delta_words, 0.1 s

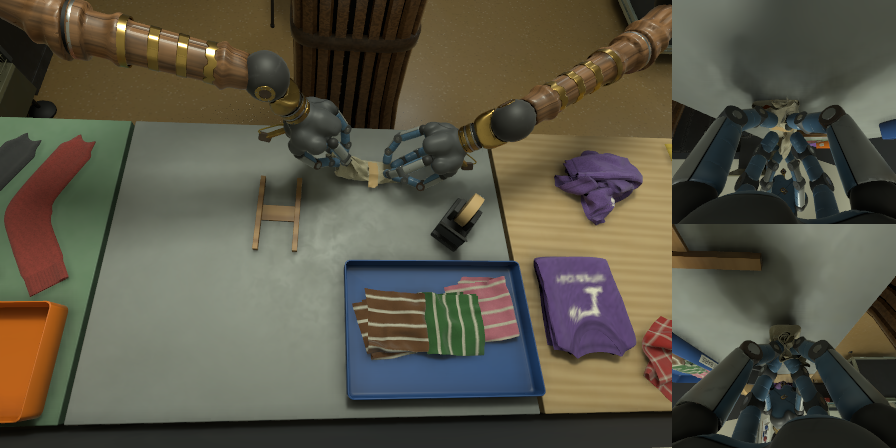R 56 725 463, 51 86 0, 61 -36 71, 3, tips 0 -10 180, 13 3 180, -2 13 177, -15 1 179. L 196 763 460, -71 71 0, 50 50 -71, 24, tips 0 20 176, 23 -2 176, 0 -24 178, -27 0 178. Base. Camera 800, 6 93 37, 100 -7 0

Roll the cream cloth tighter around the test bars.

R right 0 tipaway 0 close 3t500526482i462497472m502471479r536499474 L left 1 down 4 tipaway 0 open 6t500506503i506502503m500500500r500500500 B500500500
